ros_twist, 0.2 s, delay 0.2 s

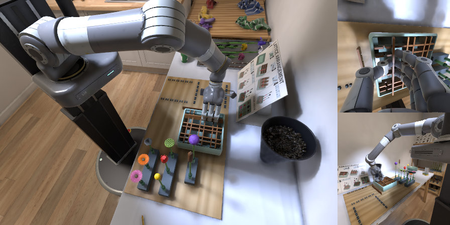R 495 338 93, 14 -32 -94, 33 -88 35, 0, tips 0 -14 176, 30 9 178, 0 10 178, -30 11 178. Base. Camera 682 -148 835, -42 42 -80, 79 60 -10

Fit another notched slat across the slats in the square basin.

twist: {linear: {x: 0.000, y: 0.000, z: 0.000}, angular: {x: 0.00, y: 0.00, z: 0.00}}
gripper: {position: 0.004}
thumb: {thumb_x: 0.000, thumb_y: -0.029, thumb_z: 0.006}
index: {index_x: 0.000, index_y: 0.022, index_z: 0.003}
middle: {middle_x: 0.000, middle_y: 0.023, middle_z: 0.003}
ring: {ring_x: 0.000, ring_y: 0.023, ring_z: 0.003}
cmd_vel: {linear: {x: 0.000, y: 0.000}, angular: {z: 0.00}}
